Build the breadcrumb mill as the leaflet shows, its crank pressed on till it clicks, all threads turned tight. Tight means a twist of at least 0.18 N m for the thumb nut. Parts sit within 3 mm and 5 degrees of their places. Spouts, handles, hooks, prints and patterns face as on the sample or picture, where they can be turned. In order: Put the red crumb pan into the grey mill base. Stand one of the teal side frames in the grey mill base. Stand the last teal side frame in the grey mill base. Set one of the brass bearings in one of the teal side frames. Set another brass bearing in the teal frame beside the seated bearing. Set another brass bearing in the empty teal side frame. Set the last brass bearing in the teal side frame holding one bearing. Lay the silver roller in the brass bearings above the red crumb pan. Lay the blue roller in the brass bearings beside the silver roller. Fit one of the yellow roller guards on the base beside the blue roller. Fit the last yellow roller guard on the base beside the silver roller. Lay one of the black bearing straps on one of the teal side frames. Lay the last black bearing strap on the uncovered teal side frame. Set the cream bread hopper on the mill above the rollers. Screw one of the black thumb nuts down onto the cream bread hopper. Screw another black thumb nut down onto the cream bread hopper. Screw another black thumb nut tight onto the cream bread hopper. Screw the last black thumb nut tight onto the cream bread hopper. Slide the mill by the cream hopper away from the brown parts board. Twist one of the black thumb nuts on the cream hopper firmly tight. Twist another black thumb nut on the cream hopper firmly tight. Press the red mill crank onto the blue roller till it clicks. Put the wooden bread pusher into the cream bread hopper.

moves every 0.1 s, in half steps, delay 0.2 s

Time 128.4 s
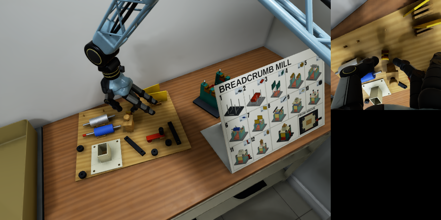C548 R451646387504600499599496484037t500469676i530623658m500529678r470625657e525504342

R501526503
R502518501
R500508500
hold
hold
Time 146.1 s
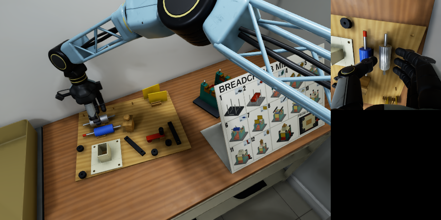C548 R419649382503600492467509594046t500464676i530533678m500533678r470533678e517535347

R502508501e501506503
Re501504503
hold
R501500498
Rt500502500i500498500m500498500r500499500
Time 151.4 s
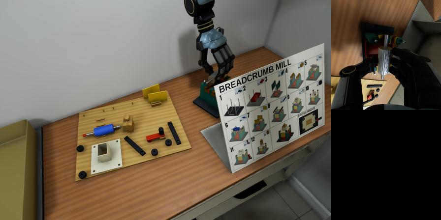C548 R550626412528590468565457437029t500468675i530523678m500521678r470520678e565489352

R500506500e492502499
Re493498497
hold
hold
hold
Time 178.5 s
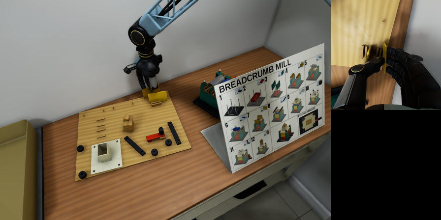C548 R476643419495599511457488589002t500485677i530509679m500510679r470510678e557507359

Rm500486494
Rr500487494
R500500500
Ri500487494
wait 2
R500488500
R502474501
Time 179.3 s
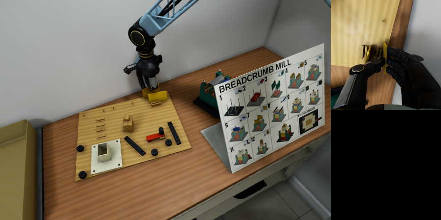C548 R476644419495599511457488589000t500488675i530509678m500509678r470510678e557507359

R507448499498498499500
R517428497
R543412493495496496500
R573410488490492493500e564442484
R600422485487490490500e579450489
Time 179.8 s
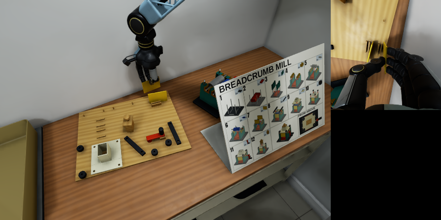C548 R481629418496599510455489589000t500488675i530509678m500509678r470510678e563497356

R617438482484488486500
R625452479482488486500
R630462478482488486500
R633468480483486484500e570472485
R634472478483486484500
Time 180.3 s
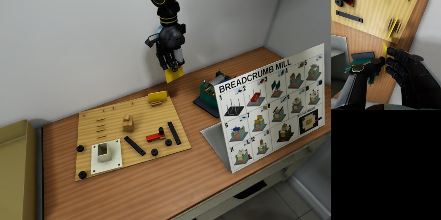C548 R508613414505600499446504584000t500488675i530509678m500509678r470510678e579486352

R632474478483488484500
R628478478486488483500
R615490481488490484500e542486488
R596504486489492486500
R565520491491494490500
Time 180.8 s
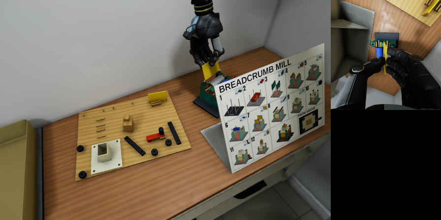C548 R543606407519597488438522576000t500488675i530509678m500509678r470510678e596477346

R533530495494496493500
R512528497
R503520499
R501508498
hold
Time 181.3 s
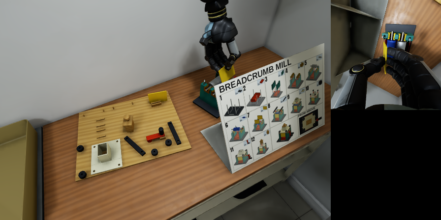C548 R555612406525595483437529572000t500488675i530509678m500509678r470510678e601479347

R500500500
hold
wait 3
R501506498
R504514495502502501500
R505522493
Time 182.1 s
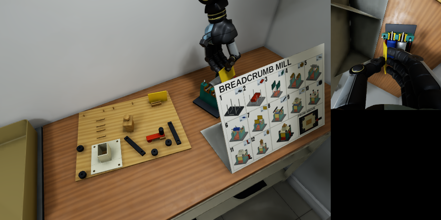C548 R555612405525595483437529572000t500488675i530509678m500509678r470510678e601479348

R508522492
R505518493
R503512497
hold
hold
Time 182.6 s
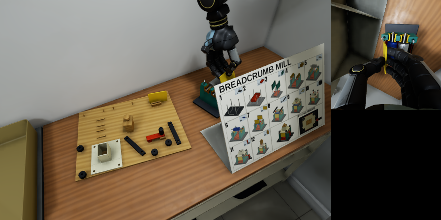C548 R556618404525595484438529573000t500488675i530509678m500509678r470510678e601480348

hold
R501500498
R501504498
R501506498
R501506498
R503504497
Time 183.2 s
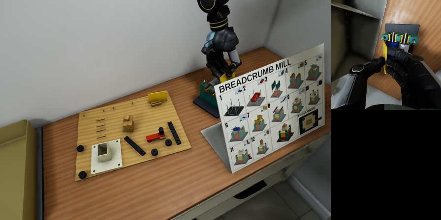C548 R557619404525595484438529573000t500488675i530509678m500509678r470510678e601480349

R503504497
hold
R500504500
R501504498
R501504498e507506503
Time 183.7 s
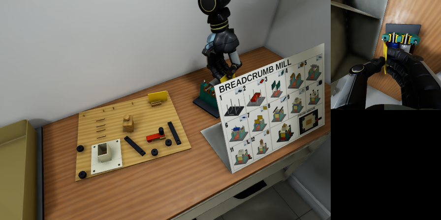C548 R557620403525595484438529573000t500488675i530509677m500509678r470510678e601481349

R500498500e500500500
hold
hold
hold
hold
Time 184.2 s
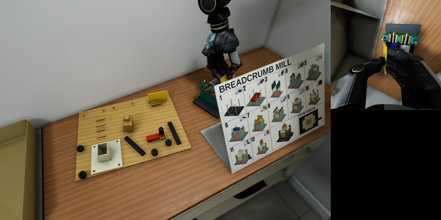C548 R557620403525595483438529573000t500488675i530509677m500509678r470510678e601481349

R500500500
R499500502
R497500503
R496500505
R497502503
R499502502
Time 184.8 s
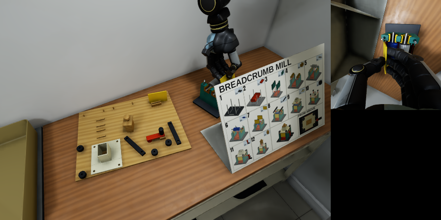C548 R557620403525595484438529573000t500488675i530509677m500509678r470510678e601481349

hold
Ri500488496r500486494
hold
hold
hold
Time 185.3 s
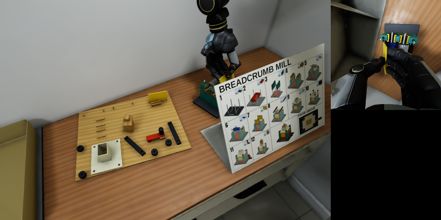C548 R556620404525595483438529573000t500488675i530509678m500509678r470510678e600481349

R500502500
R500504500500498500500
R500504500
R501504498
hold
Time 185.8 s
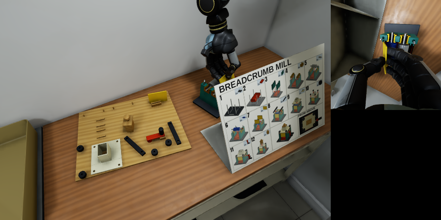C548 R556621404525595484437529572000t500488675i530509678m500509678r470510678e600482350

R500500500
hold
hold
Ri500487494
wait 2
R498498499501504498500
R498496499501506498500
R496496498501506498500
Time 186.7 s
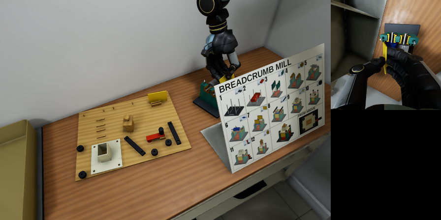C548 R556621404525595484437529572000t500488675i530508678m500509678r470510678e600482350

R497496497501506498500
R499498497500506500500
R501500498498504504500
R504502500498504505500
R505502502498504505500
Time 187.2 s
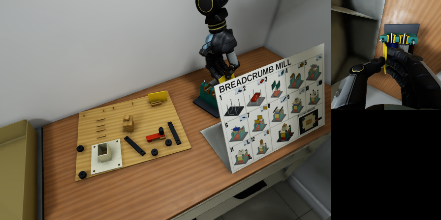C548 R556620403525595483442529576000t500488675i530508678m500509678r470510678e599481349

R504502502496502505500
R501502503496498505500
R500502504497494503500
R498500504498492504500
R498502504498492504500
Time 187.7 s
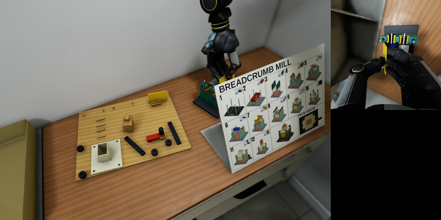C548 R557621404521596479441529576000t500488675i530508678m500509678r470510678e603483350

R499502502497492503500
hold
hold
hold
R503498497508500508500
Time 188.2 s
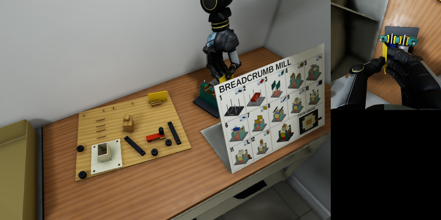C548 R556621404520595478436530571000t500488675i530509678m500509678r470510678e604484351

R508496492514502513500
R514494489519502517500
R514496489521502518500
R513498486521504518500
R514498484521504518500e542464459
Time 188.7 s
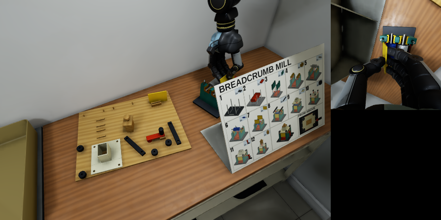C548 R558621403512598486435518574000t500488675i530509678m500509678r470510678e609479346

R513500486521502518500
R512504488519500517500
R509508489514500513500
R508508492510500511500
hold
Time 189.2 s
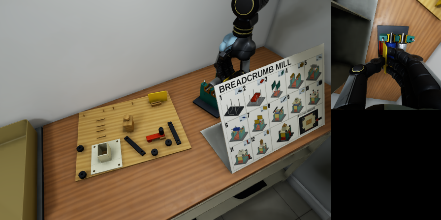C548 R561621400497600505435494576000t500488675i530509678m500509678r470510678e618470336

hold
hold
R501508498500502500500
R501518498
R501528498
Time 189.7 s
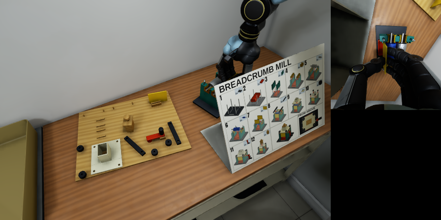C548 R561622399492599510436487575000t500488675i530509678m500509678r470510678e620468334

R498532499
R501526498
R500514500499502497500
R501506498
R500502500500500500500
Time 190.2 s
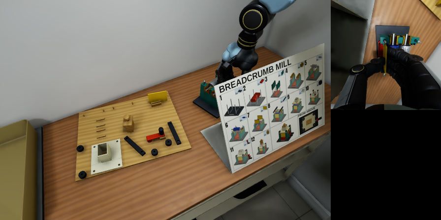C548 R562629399492599510436487576000t500488675i530509678m500509678r470510678e618471338

hold
hold
Rt500518491i500490495m500490496r500490495
Rt500506498i500496499m500496499r500496499
Rt500499500i500501500m500501500r500501500
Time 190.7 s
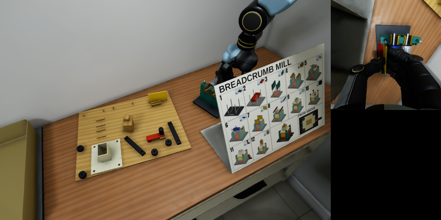C548 R562630399492599510436487576000t500488675i530509678m500509678r470510678e617472338

hold
Ri500501500r500501500
Rt500500499i500501500m500501500
Rt500498499i500503499m500503499r500503499
Rt500493499i500508499m500508499r500507499
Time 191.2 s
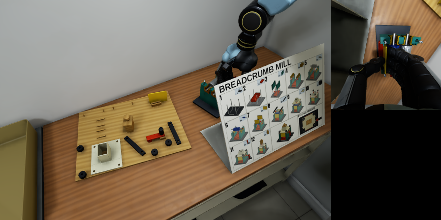C548 R562630399492599510436488576002t500486676i530511679m500511678r470512678e617472338

Rt500492500i500507500m500507500r500507500
Rt500495500m500505500r500504500
Rr500501501
hold
hold
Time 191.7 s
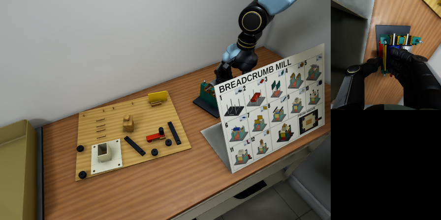C548 R562629399492599510436488576015t500479675i530517678m500518678r470518678e617472338

Ri500502501
R500498500i500503501
R500490500
R498478499
R491462500500502500500i500501500
R478452501500504500500i500499500e498480479
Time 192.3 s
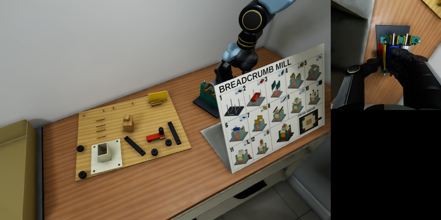C548 R562628399492599510436488576016t500479675i530519678m500518678r470518678e617471338

R449460506500510500500e475486491
R422476509500516500500e452496509
R396494513498520499500e434510526
R384506515500522500500e417520534
R381518513500522500500e407524533
